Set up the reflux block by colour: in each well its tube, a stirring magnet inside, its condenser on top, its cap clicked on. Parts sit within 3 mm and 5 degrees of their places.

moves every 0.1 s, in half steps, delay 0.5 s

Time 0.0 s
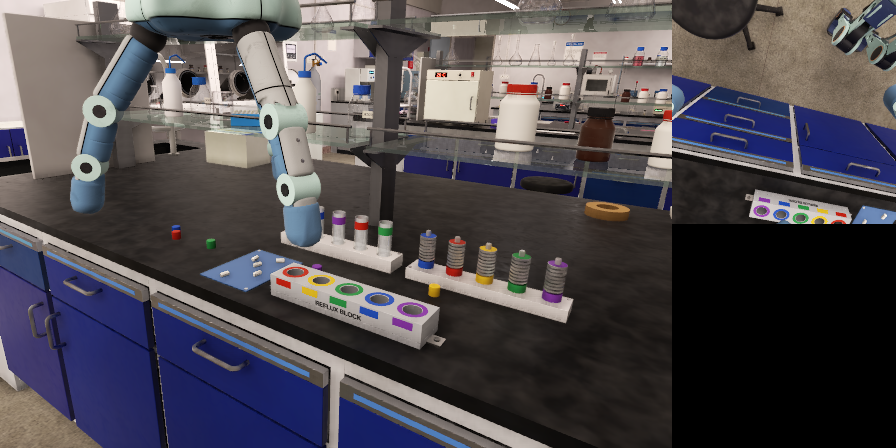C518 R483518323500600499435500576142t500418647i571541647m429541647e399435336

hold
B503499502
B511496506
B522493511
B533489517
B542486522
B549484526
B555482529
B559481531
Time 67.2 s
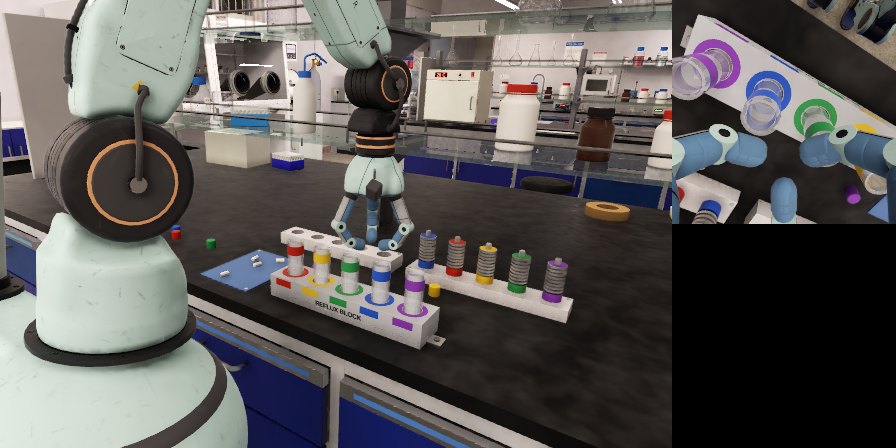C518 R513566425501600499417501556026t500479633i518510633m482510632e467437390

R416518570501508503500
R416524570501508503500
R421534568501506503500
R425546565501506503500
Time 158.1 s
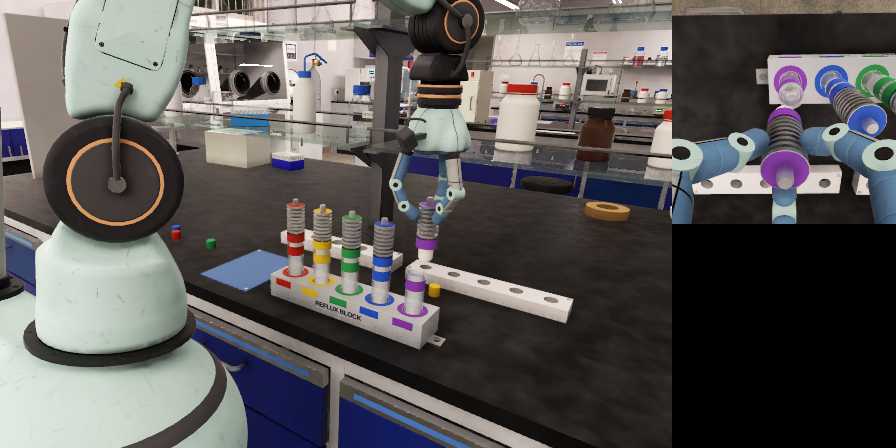C518 R533547411501600500457500590025t500480645i518510645m482511645e467436384

R501508496503500499500
R500516494505500498500i480490488m519489489
R500520494
R501524498
R502524501
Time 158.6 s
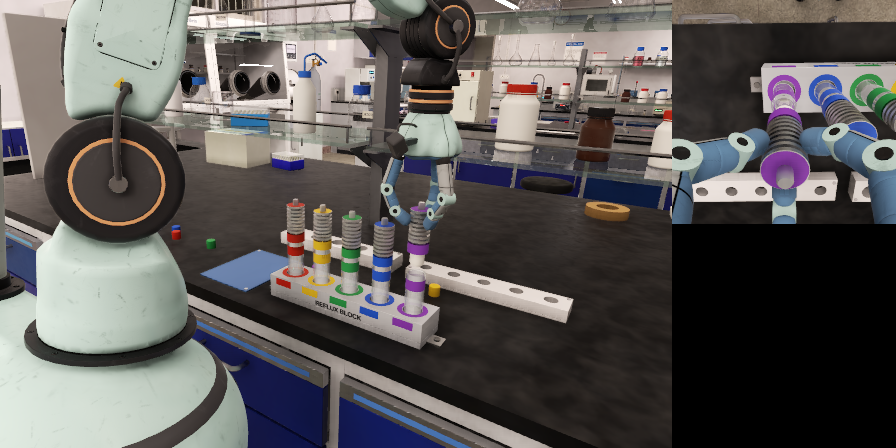C518 R531549410500600500457500590025t500480645i518510645m482511645e465435383

R499522502t500515493
R496518499m520490489
R495512496501500498500i480489488
R498504499
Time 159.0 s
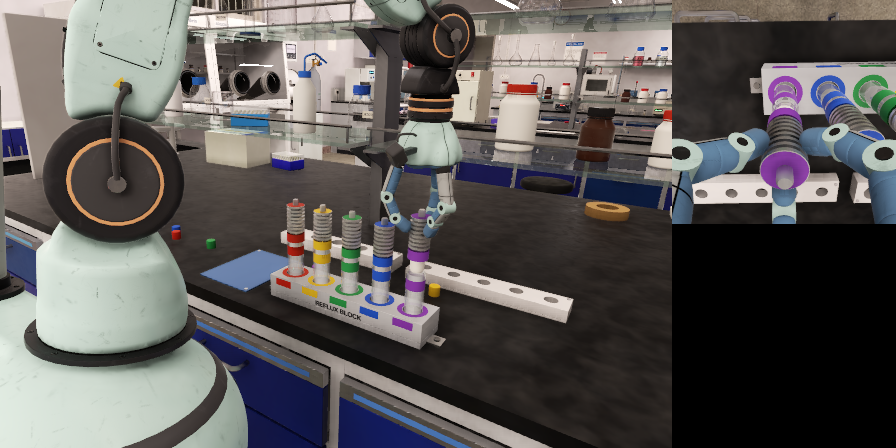C518 R531552409501600502457498590025t500480645i518511645m482510645e466435383

R502500501
hold
hold
hold
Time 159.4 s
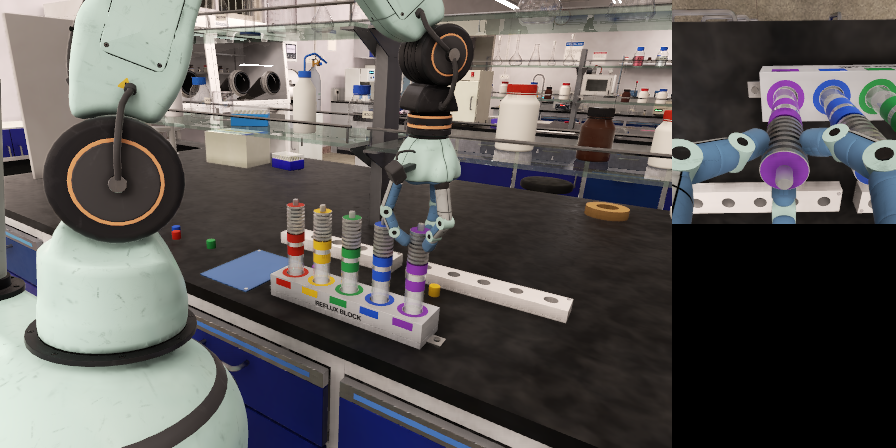C518 R531557409501600502457498590025t500480645i518511645m482510645e469436385

R499502502t500507497i490494495m510495495
Rt500501500i499500500m501500500
Rt500498500i502501500m498501500
Rt500497500i502501500m497501500
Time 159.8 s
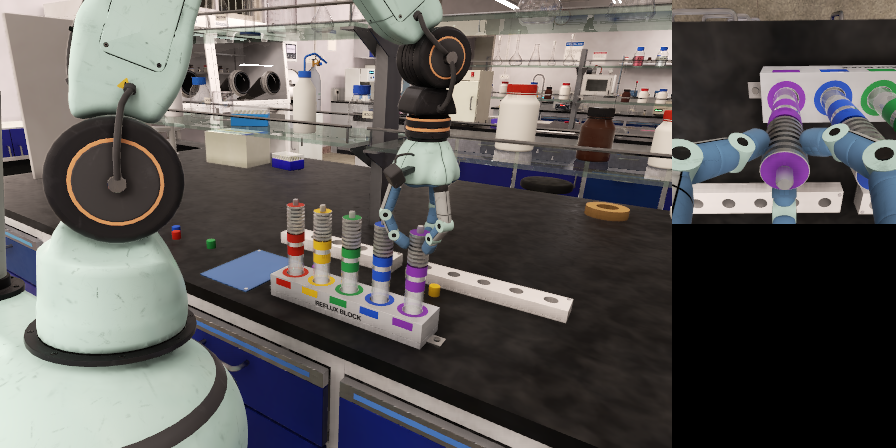C518 R531557409502600502457498590025t500480645i518511645m482511645e469436385

Rt500497500
hold
hold
hold
hold
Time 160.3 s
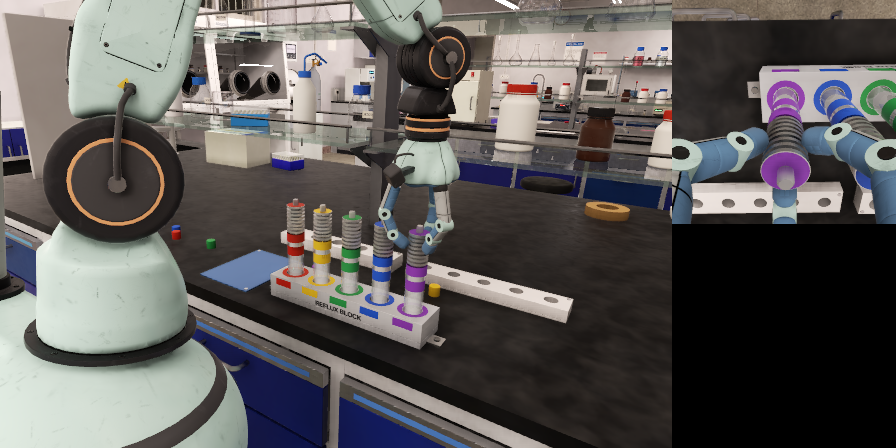C518 R531557409502600502457498590029t500479645i520512645m480512645e469436385

hold
R500484500t500498500i502501500m499501500
R500466500
R497454501t500498500m498501500
R493450506499502502500t500498501i502501501m498501501
R486460518499514502500t500502500i497498500m503498500
R477472532500526500500t500500501i500500501m500500501
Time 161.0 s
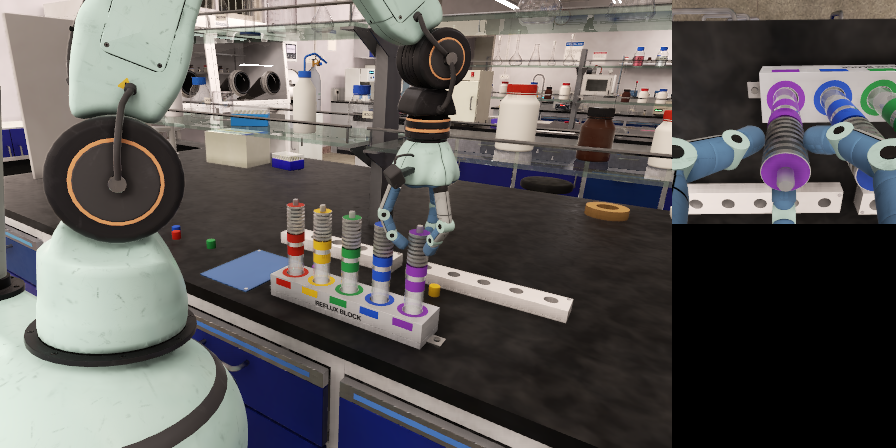C518 R531557409501600502457498590032t500476645i521512645m479512645e469436385

R468482543500532500500t500504499i495497499m505497499
R464486548499534502500t500499501i502501501m499501501
R462488552501534503500i501501501
R462492552501534503500m498501501
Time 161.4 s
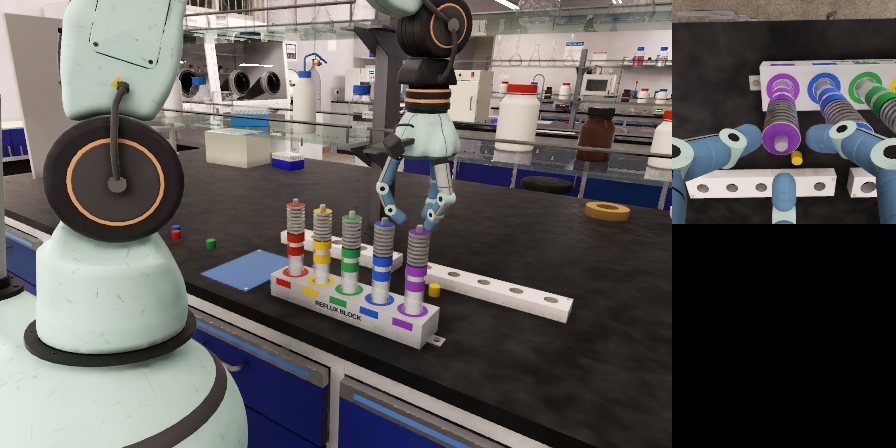C518 R530547410501600502459498591037t500474646i523513645m477513646e463435382

R461494553501536503500
R461494553502538501500
R462494552502536501500
R462496552501538503500
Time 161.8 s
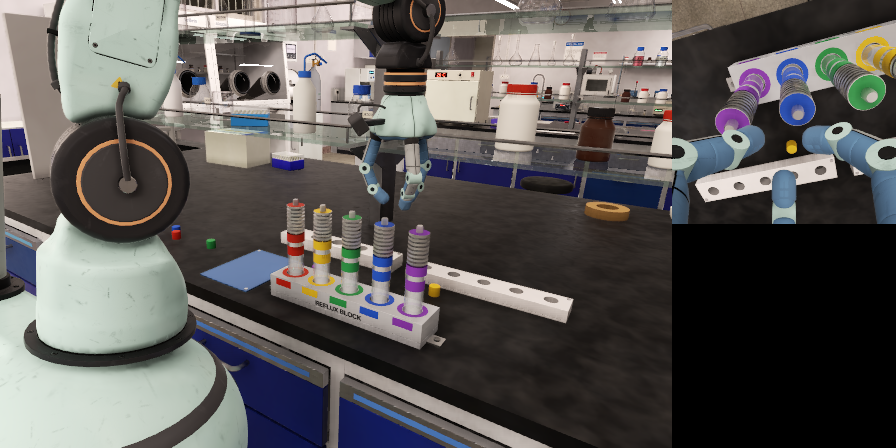C518 R523543420502600501482499598033t500475646i521512646m479512646e459434381

R462500552501538503500
R462504552500538500500
R462510552499538502500
R463518550501538503500
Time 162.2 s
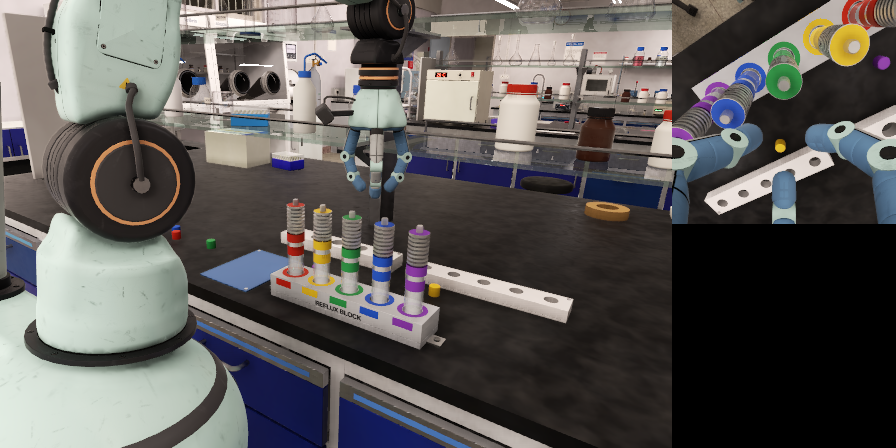C518 R515541432502600501510499599036t500474647i522513646m478513646e457433382

R464526546502538501500
R467532545502538501500
R471538540501538503500
R475546535501538503500
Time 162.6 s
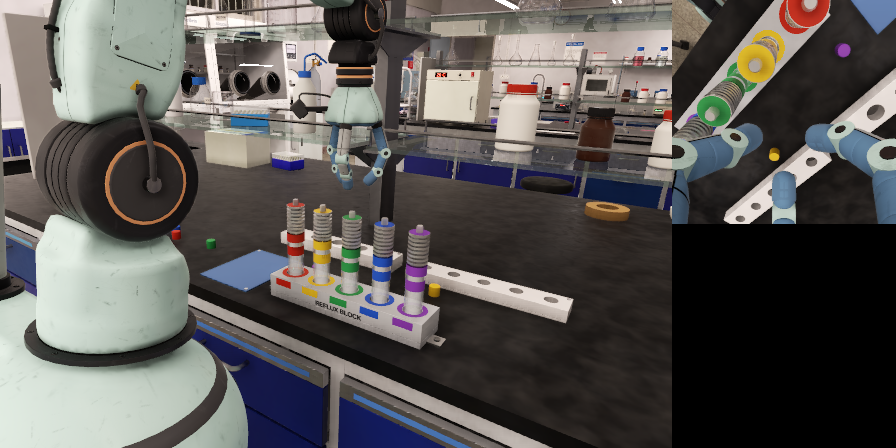C518 R506542444502600500538499592036t500474647i522513646m478513646e458434384

R477552530502538501500
R481556527502538501500
R483560521500538500500
R489560517500538500500
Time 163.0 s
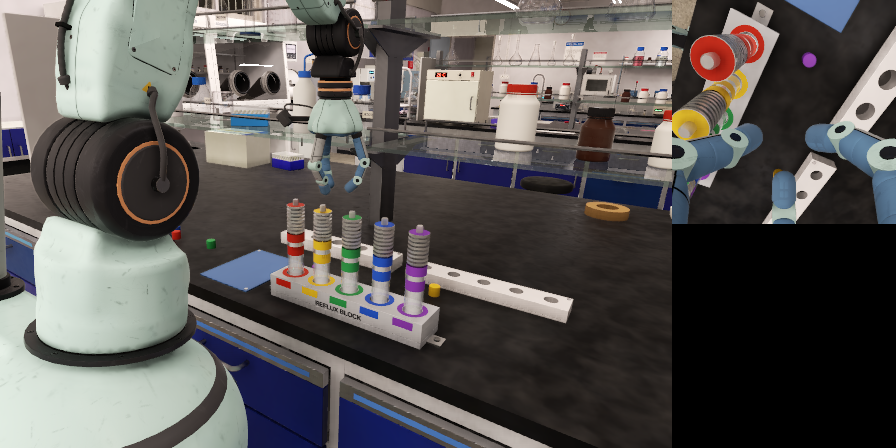C518 R499548454502600500563499577036t500474647i522513646m478513646e460436390

R490562513502536501500
R494562510502536501500
R495562507502536501500
R496560505500534500500
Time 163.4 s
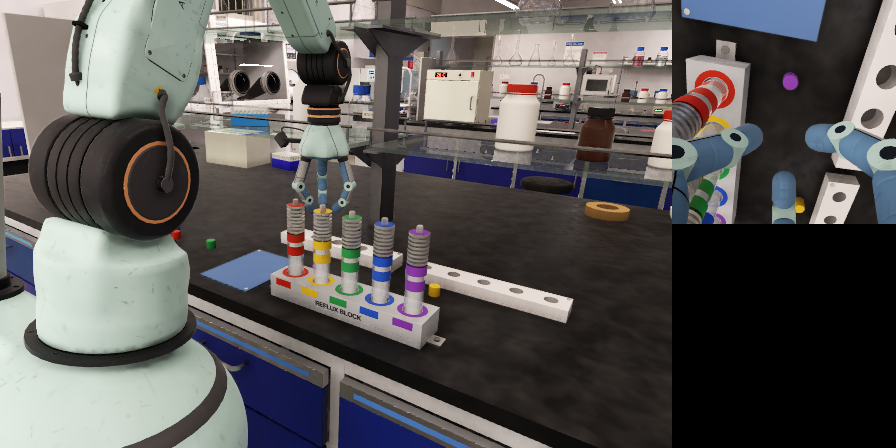C518 R494560461501600500583499556036t500474647i522513646m478513646e464440400

R499548504500534500500
R499538502502534501500
R500530500502532501500
R500526500500530500500
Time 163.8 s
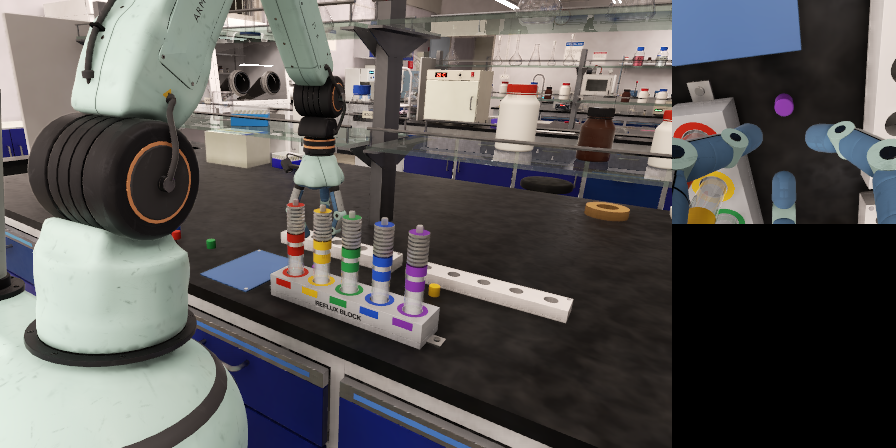C518 R492574463501600500596499530036t500474647i522513646m478513646e467445409

R499516502500518500500
R500506500
hold
R500498500500500500500
